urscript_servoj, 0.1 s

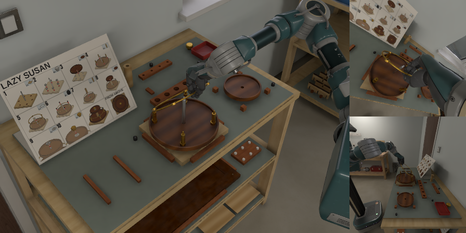R joints 119 46 -106 114 -107 90 -85, 540 -159 238, 0 1 -100, 87 -50 0, 0, tips 16 44 123, 24 52 125, 6 51 124, -10 43 56, -22 42 51. Torso joints 648. Base. Camera 202 720 1066, 30 -64 -70, -91 -42 0
servoj([2.0690, 0.8086, -1.8467, 1.9811, -1.8687, 1.5681, -1.4847])
rq_move(255)
set_thumb([0.016, 0.044, 0.123])
set_index([0.024, 0.052, 0.125])
set_middle([0.006, 0.051, 0.124])
set_ring([-0.010, 0.043, 0.056])
set_little([-0.022, 0.042, 0.051])
set_torso([0.648])
set_base([0.000, 0.000, 0.0000])

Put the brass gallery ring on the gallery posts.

servoj([2.0616, 0.8145, -1.8506, 2.0072, -1.8789, 1.5688, -1.4622])
set_thumb([0.016, 0.050, 0.121])
set_index([0.023, 0.048, 0.123])
set_middle([0.006, 0.048, 0.123])
set_little([-0.021, 0.041, 0.051])
